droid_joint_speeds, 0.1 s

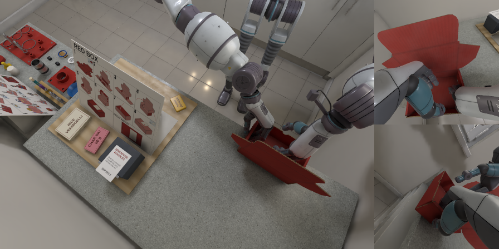R joints 76 27 -97 93 48 -37 0, 680 93 890, 37 -8 -92, 23 97 1, 3, tips 21 46 151, 28 69 153, 6 70 155. L joints 46 33 -32 95 47 -92 41, 692 191 979, -34 -25 -91, -93 -6 36, 58, tips 21 -19 153, 30 -98 154, 6 -98 155. Torso joints 568. Base. Camera 1010 -28 1620, -33 -17 -93, -41 91 -2

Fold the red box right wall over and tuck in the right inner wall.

[0.00, 0.00, 0.00, 0.00, 0.00, 0.00, 0.00, 1.00, 0.000, 0.000, 0.000, 0.000, 0.000, 0.000, 0.000, 0.000, 0.000, 0.04, 0.02, 0.02, -0.12, 0.37, 0.11, -0.70, 0.36, 0.000, 0.034, 0.000, 0.000, -0.024, 0.000, 0.000, -0.025, 0.000, 0.000, 0.000, 0.000, 0.00]
